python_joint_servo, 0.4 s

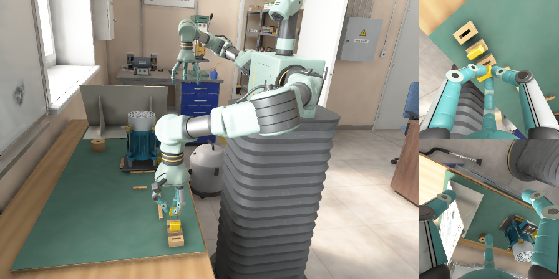R joints 136 79 -113 121 -120 133 89, 332 -411 316, 0 0 -100, 9 100 0, 118, tips 0 -67 147, 58 33 147, -58 33 147. L joints 96 56 -116 104 -116 81 24, 467 329 79, 0 0 -100, 100 -3 0, 10, tips 0 12 146, 12 -7 146, -11 -6 146. Torso joints 446. Base. Camera 541 1053 576, -22 -91 -36, -98 21 6
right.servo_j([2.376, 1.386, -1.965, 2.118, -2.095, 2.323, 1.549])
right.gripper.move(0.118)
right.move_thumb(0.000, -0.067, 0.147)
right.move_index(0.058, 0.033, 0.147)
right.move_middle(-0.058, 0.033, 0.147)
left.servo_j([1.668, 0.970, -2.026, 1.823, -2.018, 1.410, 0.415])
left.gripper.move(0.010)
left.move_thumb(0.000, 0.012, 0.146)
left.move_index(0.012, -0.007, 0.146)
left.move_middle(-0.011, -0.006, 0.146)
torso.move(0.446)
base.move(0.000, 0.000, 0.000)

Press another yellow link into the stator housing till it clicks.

right.servo_j([2.375, 1.386, -1.965, 2.116, -2.094, 2.321, 1.548])
right.gripper.move(0.119)
right.move_thumb(0.000, -0.068, 0.147)
right.move_index(0.059, 0.033, 0.147)
right.move_middle(-0.059, 0.033, 0.147)
left.servo_j([1.810, 0.852, -2.010, 1.922, -1.959, 1.521, 0.096])
left.gripper.move(0.000)
left.move_thumb(0.000, 0.004, 0.142)
left.move_index(0.001, 0.000, 0.140)
left.move_middle(-0.001, 0.000, 0.140)
